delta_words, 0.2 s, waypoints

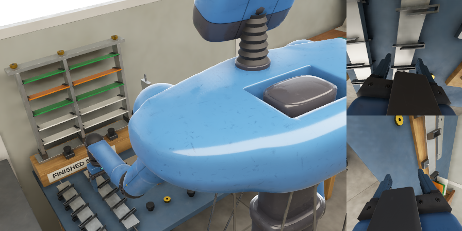R 178 960 1202, -24 81 53, -35 -59 73, 73. L -374 1024 1139, 0 100 0, 82 0 57, 69. Base. Camera 1074, -4 52 85, 100 7 0

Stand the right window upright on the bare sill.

R right 0 L down 14 away 1
